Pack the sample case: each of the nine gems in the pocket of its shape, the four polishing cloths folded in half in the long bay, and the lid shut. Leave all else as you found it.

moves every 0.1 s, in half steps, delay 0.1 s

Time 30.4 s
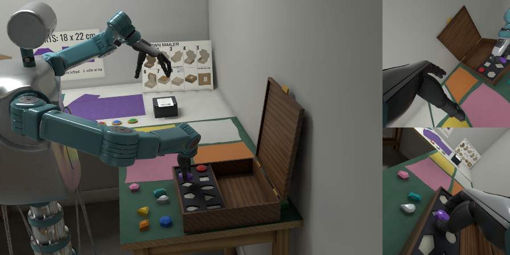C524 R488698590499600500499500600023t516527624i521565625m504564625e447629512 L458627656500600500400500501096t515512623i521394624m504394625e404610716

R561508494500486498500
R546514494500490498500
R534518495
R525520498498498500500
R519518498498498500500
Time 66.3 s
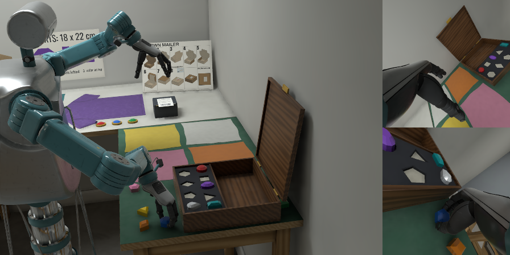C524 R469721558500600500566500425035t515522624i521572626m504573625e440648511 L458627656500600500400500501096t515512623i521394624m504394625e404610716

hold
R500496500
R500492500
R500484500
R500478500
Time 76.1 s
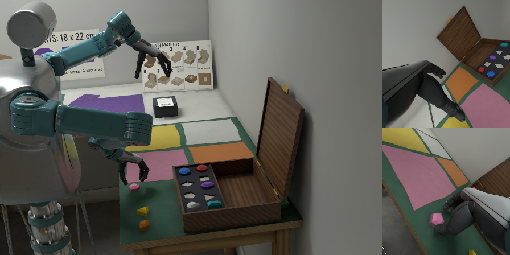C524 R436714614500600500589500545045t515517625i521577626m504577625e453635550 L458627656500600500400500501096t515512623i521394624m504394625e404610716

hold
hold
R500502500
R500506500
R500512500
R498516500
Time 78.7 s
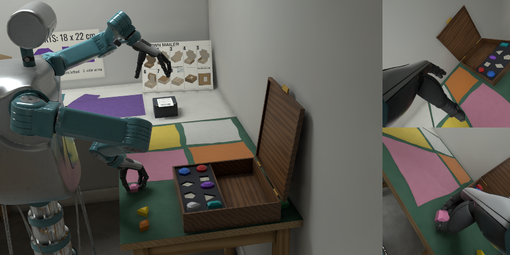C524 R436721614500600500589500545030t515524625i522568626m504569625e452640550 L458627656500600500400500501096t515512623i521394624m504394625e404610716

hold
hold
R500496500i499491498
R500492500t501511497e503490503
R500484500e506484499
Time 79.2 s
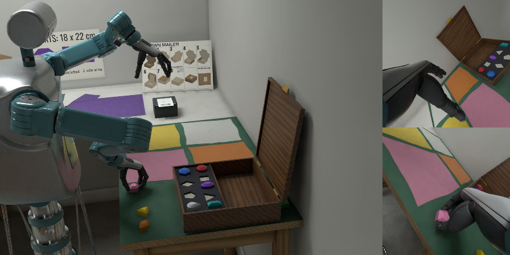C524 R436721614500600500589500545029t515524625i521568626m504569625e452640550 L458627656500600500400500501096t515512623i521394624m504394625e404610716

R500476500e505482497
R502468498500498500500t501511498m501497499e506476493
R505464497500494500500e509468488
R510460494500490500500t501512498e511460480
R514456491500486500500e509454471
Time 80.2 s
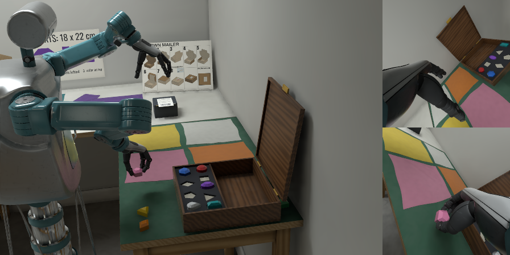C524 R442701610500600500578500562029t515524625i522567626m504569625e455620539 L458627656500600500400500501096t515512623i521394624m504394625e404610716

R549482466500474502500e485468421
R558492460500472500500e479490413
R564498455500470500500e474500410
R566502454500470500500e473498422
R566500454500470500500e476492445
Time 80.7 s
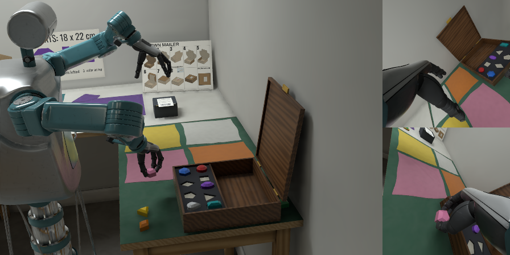C524 R456698599500600500560501580029t515524625i522567626m504569625e450614519 L458627656500600500400500501096t515512623i521394624m504394625e404610716

R564500455500468500500e480482461
R561500457500470500500e489468485
R551500467500476498500e497462503
R536500476500482500500e502462517 Le500500500
R530498478500486500500t502513497e503464523
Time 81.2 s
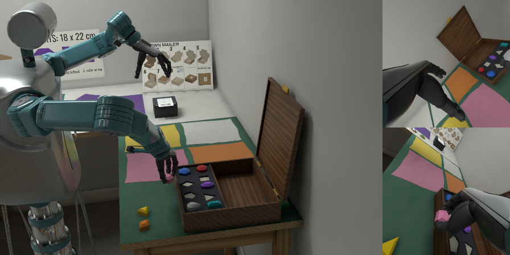C524 R472698588499600500538500593029t515524625i522567626m504569625e446606512 L458627656500600500400500501096t515512623i521394624m504394625e404610716

R532498479498488498500e499488504
R536502477498484498500e496530481
R544504471500480500500e489564458
R544506469502478502500
R535510471502482500500
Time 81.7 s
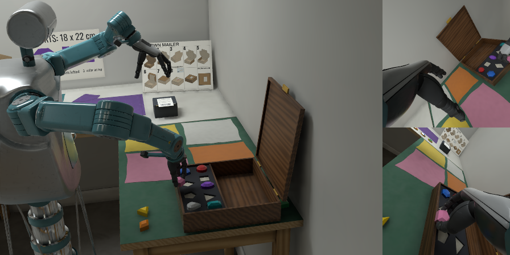C524 R481699582500600500526500597029t515524624i522567626m504569625e445610509 L458627656500600500400500501096t515512623i521394624m504394625e404610716

R527514480500488498500
R520516486500492498500
R517518489
R515518489500496500500
R512512492
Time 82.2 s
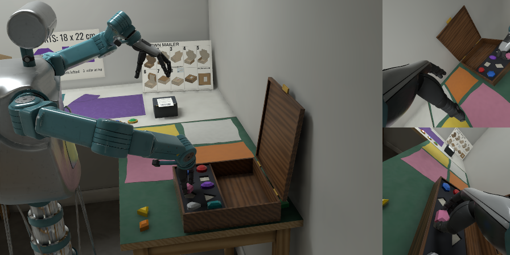C524 R487703577500600501517499599029t515524624i522567626m504569625e444622506 L458627656500600500400500501096t515512623i521394624m504394625e404610716

R507508495
hold
R500502498
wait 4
R502502500
R502504498500498500500
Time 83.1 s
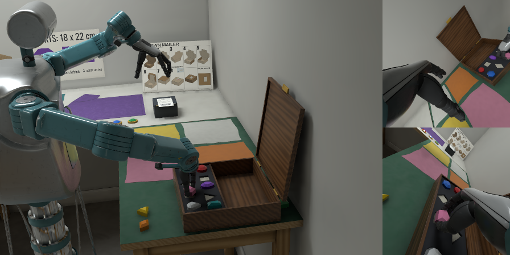C524 R488704577500600500516500599029t515524624i522567626m504569625e444623506 L458627656500600500400500501096t515512623i521394624m504394625e404610716

R500506500
R500506500t503513497
R500506500
R500506500
hold
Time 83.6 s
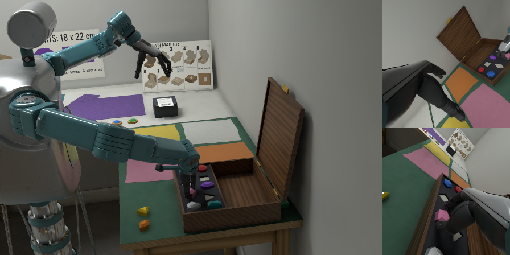C524 R488706576500600500515500599029t516524624i522567626m504569625e444624506 L458627656500600500400500501096t515512623i521394624m504394625e404610716

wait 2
Rt500506499i499495499m500499500
Rt499500500i500499500m500499500
Rt500499500i500501500m500501500
Rt500499500i500502500m500502500
Rt501498500i500502500m500503500
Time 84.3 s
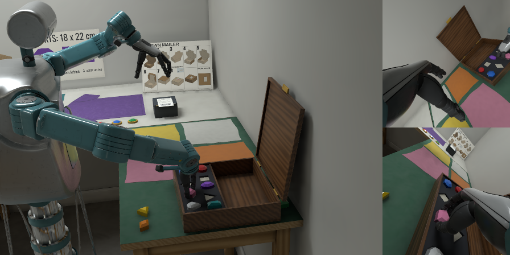C524 R488706576500600500515500599032t516522625i522569626m504570625e444624506 L458627656500600500400500501096t515512623i521394624m504394625e404610716

Rt500497500i500503500m500503500
Rt500496500i500507499m500505500
Rt499498500i499505499m500503500
Ri499503499m500501500
Ri499500500
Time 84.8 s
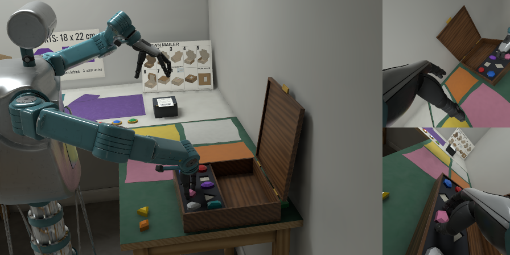C524 R488706576500600500515500599041t516519625i521575626m504575625e444624506 L458627656500600500400500501096t515512623i521394624m504394625e404610716

Ri500499500
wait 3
R500498500
R500494500
R500488500
R498482500
R492478500500502500500
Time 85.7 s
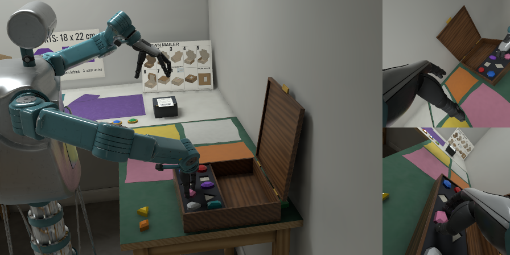C524 R488704576500600500515500599040t516519625i521575626m504574625e444624506 L458627656500600500400500501096t515512623i521394624m504394625e404610716

R484476498500506500500t500498500i500502500m500503500
R466480498500510500500e491464484
R448486496498516500500e486462478
R430496494498520502500e477468468
R419500494500522502500e473482465
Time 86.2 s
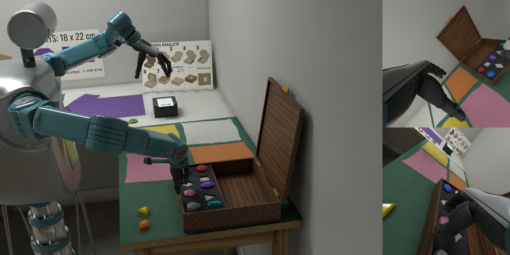C524 R478700576500600499526501597044t515517625i521576626m504577625e440615500 L458627656500600500400500501096t515512623i521394624m504394625e404610716

R413504494502522502500e467508457
R415508497502522502500e458542449
R423510497500524500500
R430514494500522498500
R446520496500518498500
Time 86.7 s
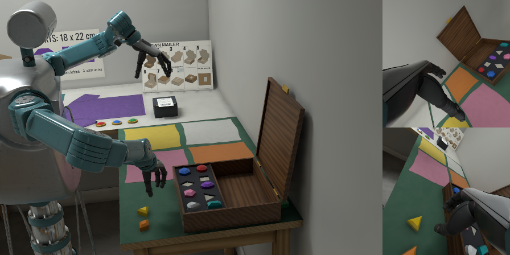C524 R458701575500600500543500590044t515517625i521577626m504577625e432621491 L458627656500600500400500501096t515512623i521394624m504394625e404610716

R462528497500512500500
R476536499500508500500
R485540501500504500500
R490538500500504500500
R494534499
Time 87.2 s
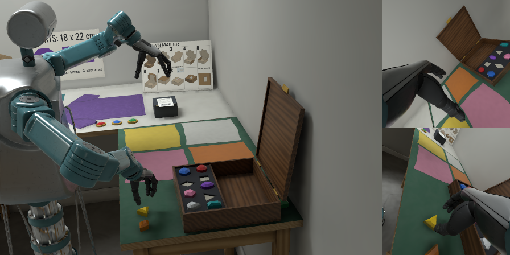C524 R450711574500600500551500586044t515517625i521577626m504577625e429630489 L458627656500600500400500501096t515512623i521394624m504394625e404610716

R496524499
R498514500
R498508500
hold
hold
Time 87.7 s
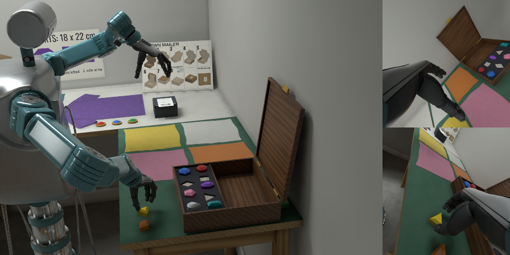C524 R449714574500600500551500586044t515517625i521577626m504577625e429632489 L458627656500600500400500501096t515512623i521394624m504394625e404610716

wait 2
R500504500
R500506500
R498512500
R498516500
R500518500500502500500
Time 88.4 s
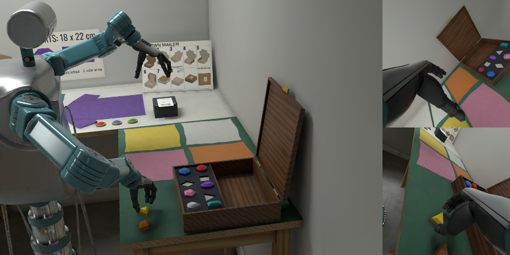C524 R449717574500600500551500586044t515517625i521577626m504577625e429634490 L458627656500600500400500501096t515512623i521394624m504394625e404610716

R500518500
R500518500
R500514500
R500510500
R500506500
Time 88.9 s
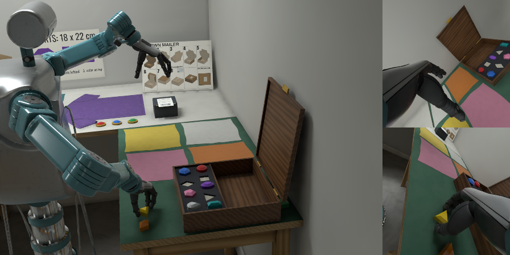C524 R449720574500600500552500585044t515517625i521577626m504577625e429636490 L458627656500600500400500501096t515512623i521394624m504394625e404610716

hold
hold
R500500500t500504500i500497500m500497500
Rt500506500i500494500m500495500
Rt500506500m500495500
Rt500505500i500494500m500495500
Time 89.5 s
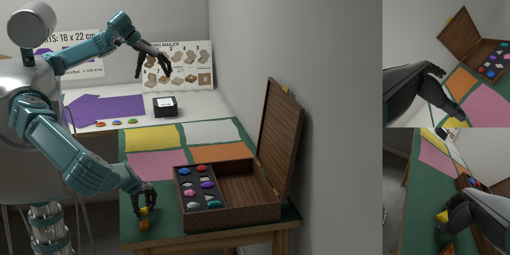C524 R449721574500600500552500585037t516521625i521573626m504574625e429636491 L458627656500600500400500501096t515512623i521394624m504394625e404610716

Rt500505500i500494500m500495500
Rt500505500i500494500m500495500
Rt499505500i500494500m500495500
Rt499500500i500499500m500495500
Rm500494500
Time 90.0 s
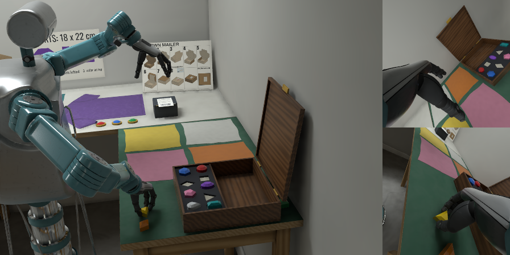C524 R449721574500600500552500585026t515526625i521566626m504568626e429636491 L458627656500600500400500501096t515512623i521394624m504394625e404610716

Rt500500499m500494499
Rm500493499
Rm500493499
Rt500503499i500498499m500499499
Rt500508499i500495499m500500499
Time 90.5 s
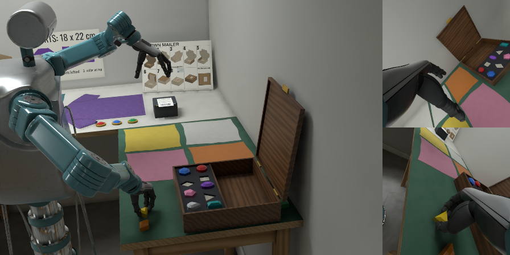C524 R449721574500600500552500585026t515523625i521566626m504562626e429636491 L458627656500600500400500501096t515512623i521394624m504394625e404610716

Rt500512498i500494499m500499499
Rt500509498i499495499
Rt500506499i499496499
Rm501496499
hold
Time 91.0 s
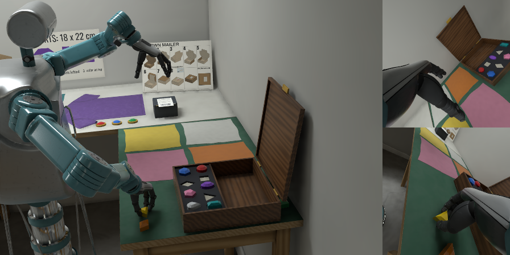C524 R449721574500600500552500585023t515526624i521564626m504564626e429636491 L458627656500600500400500501096t515512623i521394624m504394625e404610716

Ri500497499
hold
hold
R500496500
R500492500
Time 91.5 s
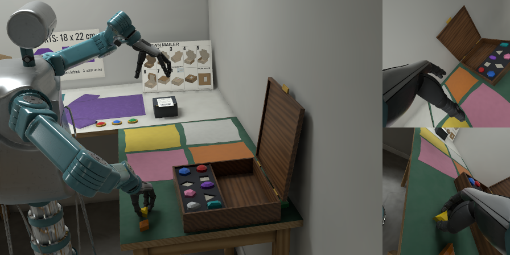C524 R449721574500600500552500585023t515525624i522564625m504564626e429636491 L458627656500600500400500501096t515512623i521394624m504394625e404610716

R500484500
R500478500
R502470498500502500500
R504464499500504500500e501476494
R512458501500508500500
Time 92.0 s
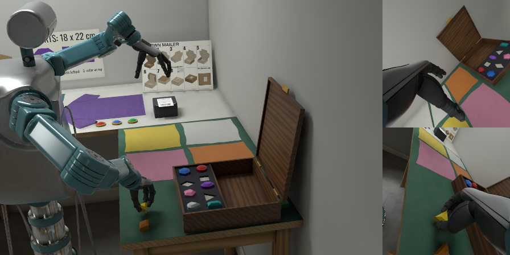C524 R449714574500600500553500585023t515525624i522564625m504564626e429633489 L458627656500600500400500501096t515512623i521394624m504394625e404610716

R516454502500512500500
R518450500500516500500
R521450499500520500500
R527454500500522500500
R533460501500522500500
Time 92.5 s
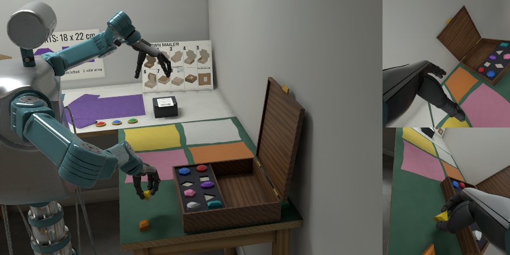C524 R454703574500600500564500577023t515525624i522564625m504564626e428628488 L458627656500600500400500501096t515512623i521394624m504394625e404610716

R545472502500524500500
R555482500500524500500
R564492500500526500500
R568498499500528500500e525498526
R570500500500528500500e527494527
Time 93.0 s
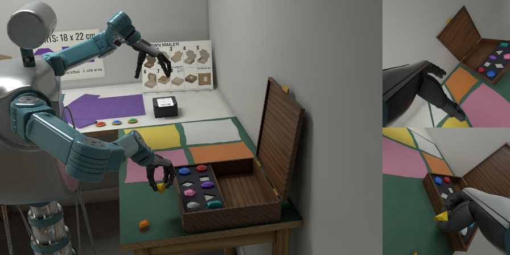C524 R467698574500600500580500561023t515525624i522564625m504564626e431627490 L458627656500600500400500501096t515512623i521394624m504394625e404610716

R572500500500528500500
R572500500500528500500
R570500500498528500500
R570500500498528498500
R569500502500526498500
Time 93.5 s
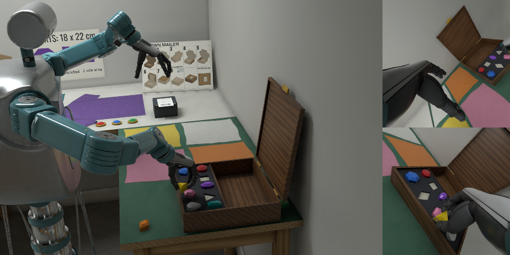C524 R486698574499600500592501538023t515525624i522564625m504564626e438626498 L458627656500600500400500501096t515512623i521394624m504394625e404610716

R564502500500524498500
R558504499500522498500
R548510499500518500500
R537514500500512500500e515502526
R526516502500508500500
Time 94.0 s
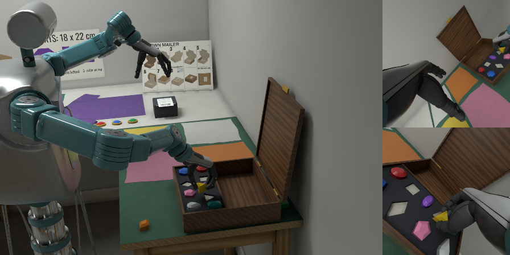C524 R501700574499600500598501519023t515525624i522564625m504564626e444628507 L458627656500600500400500501096t515512623i521394624m504394625e404610716

R520518501500506498500
R515520499
R515514499500502498500
R510510500
R504506499498502500500
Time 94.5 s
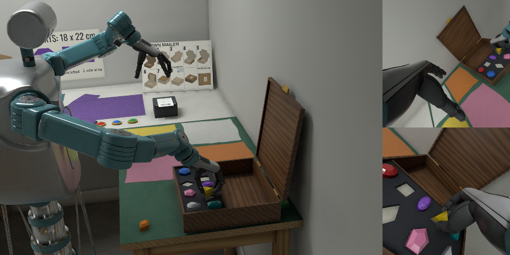C524 R506704574500600500599500516023t515525624i522564625m504564626e446630510 L458627656500600500400500501096t515512623i521394624m504394625e404610716

R502504500
hold
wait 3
R498502500
R498504500
R498506498
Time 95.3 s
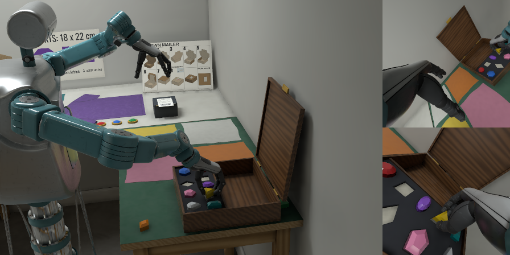C524 R506704574500600500599500515023t515525624i522564625m504564626e446631511 L458627656500600500400500501096t515512623i521394624m504394625e404610716

R500506500
R500506500
R500504500
R500502500502502500500
R500502500
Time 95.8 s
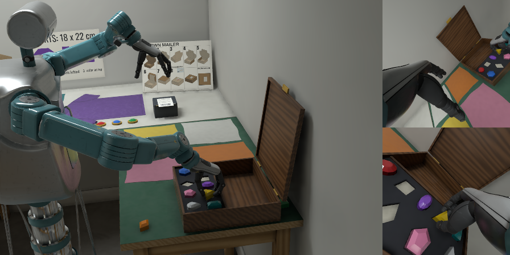C524 R506706573500600500599500515023t515525624i522564625m504564626e446632511 L458627656500600500400500501096t515512623i521394624m504394625e404610716

hold
hold
hold
Rt500503500i500499500m500498499
Rt499500500i500499500m500499500
Rt500499500i500501500m500501500
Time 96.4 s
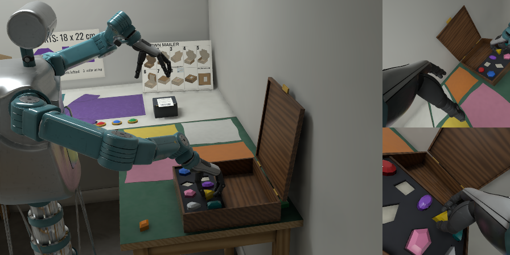C524 R506706573500600500599500514024t515525625i522564625m504564626e446632511 L458627656500600500400500501096t515512623i521394624m504394625e404610716

Rt500499500i500502500m500502500
Rt500498500i500503500m500503500
Rt500497500i500503500m500503500
Rt500494500i499509500m500511500
Rt500496500i499507500m500509499
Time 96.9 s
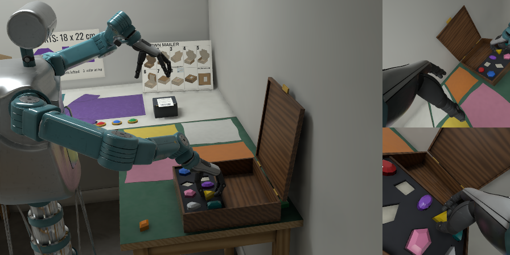C524 R506706573500600500599500514030t515522625i522568625m504567626e446632511 L458627656500600500400500501096t515512623i521394624m504394625e404610716

Rt500499500m500506499
Ri500501500
Rm500499500
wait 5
R500498500
R500494500
R500486500
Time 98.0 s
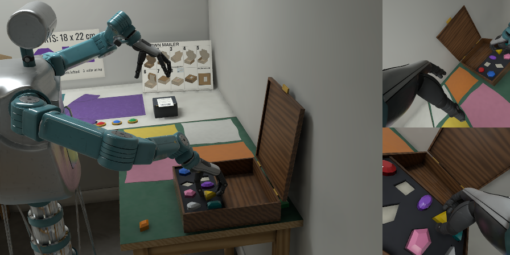C524 R506706574500600500599500514039t515520625i521574626m504574625e446632511 L458627656500600500400500501096t515512623i521394624m504394625e404610716

R500482500
R496478499500496500500
R493478496500490500500t500498500i500501500m500502500
R485482493500484500500
R477486493500476500500m500501500
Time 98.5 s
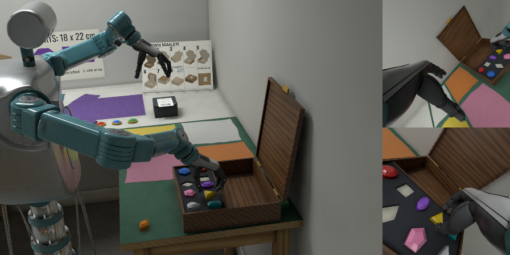C524 R505701573500600500598500519040t515519625i521574626m504575625e445629509 L458627656500600500400500501096t515512623i521394624m504394625e404610716

R472490489500470500500i500501500
R468492488500466500500
R466494488500464500500e481480467
R464496488500464502500
R464498488500464502500
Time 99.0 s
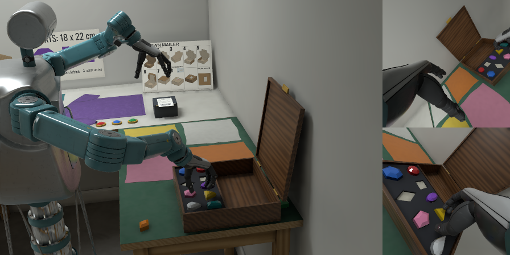C524 R497698570501600500589499546042t515518625i521575626m504575625e440626500 L458627656500600500400500501096t515512623i521394624m504394625e404610716

R464500486500464500500
R464502486500464500500
R464502486500464502500
R462502487500462502500
R462502487500462500500
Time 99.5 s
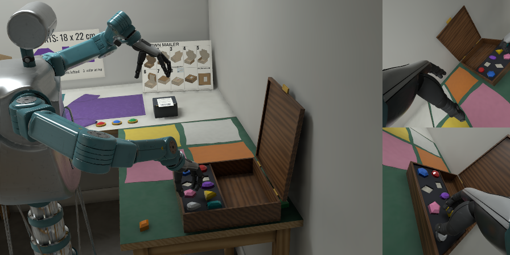C524 R487699567500600500569500572042t515518625i521575626m504575625e435623493 L458627656500600500400500501096t515512623i521394624m504394625e404610716

R464502486500462500500
R464504488500462500500
R464504488500462500500
R462504487500462500500
R462502485500462500500
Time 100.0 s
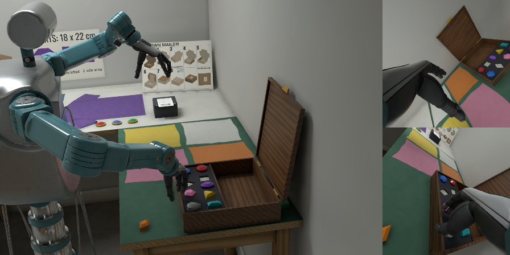C524 R477699564500600500541500591042t515518625i521575626m504575625e430622489 L458627656500600500400500501096t515512623i521394624m504394625e404611716

R462502485500462500500e490500491
R464502488500462500500
R464502488500462500500
R462504487500462502500
R464502486500462500500
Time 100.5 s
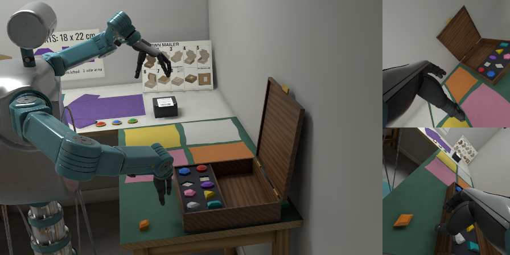C524 R467700560500600500508500600042t515518625i521575626m504575625e427623486 L458627656500600500400500501096t515512623i521394624m504394625e404610716

R464502486500462500500
R464502488500462500500
R466508488500464502500
R470512489500468500500
R474522490500472500500
